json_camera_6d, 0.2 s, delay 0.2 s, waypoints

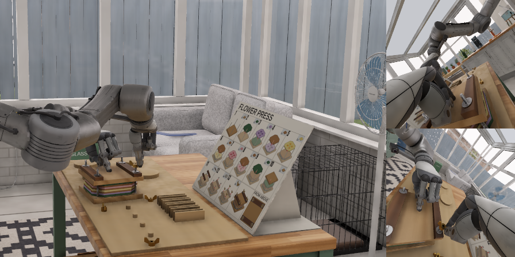R -146 91 1688, -1 95 30, 10 -30 95, 0, tips 17 43 133, 18 56 135, 7 48 68, -11 47 60. L -242 114 1730, 38 89 -25, -57 44 69, 0, tips 23 -48 87, 18 -53 135, 6 -47 81, -10 -43 72. Base. Camera 526, 3 -98 -19
{"right": {"position": [-0.146, 0.091, 1.688], "rotation": [-0.995, -0.034, 0.092, 0.098, -0.297, 0.950], "gripper": 0.000, "thumb": [0.017, 0.043, 0.133], "index": [0.018, 0.056, 0.135], "middle": [0.007, 0.048, 0.068], "ring": [-0.011, 0.047, 0.060]}, "left": {"position": [-0.242, 0.114, 1.730], "rotation": [-0.725, 0.117, -0.679, -0.573, 0.444, 0.689], "gripper": 0.000, "thumb": [0.023, -0.048, 0.087], "index": [0.018, -0.053, 0.135], "middle": [0.006, -0.047, 0.081], "ring": [-0.010, -0.043, 0.072]}, "base": [0.000, 0.000, 0.000]}

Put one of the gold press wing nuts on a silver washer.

{"right": {"position": [-0.146, 0.099, 1.690], "rotation": [-0.995, -0.040, 0.091, 0.098, -0.293, 0.951], "gripper": 0.001, "thumb": [0.019, 0.065, 0.124], "index": [0.023, 0.032, 0.123], "middle": [0.007, 0.048, 0.069], "ring": [-0.011, 0.047, 0.060]}, "left": {"position": [-0.243, 0.123, 1.732], "rotation": [-0.721, 0.110, -0.684, -0.585, 0.431, 0.686], "gripper": 0.000, "thumb": [0.022, -0.048, 0.086], "index": [0.019, -0.050, 0.133], "middle": [0.006, -0.047, 0.081], "ring": [-0.011, -0.044, 0.072]}, "base": [0.001, 0.000, 0.000]}
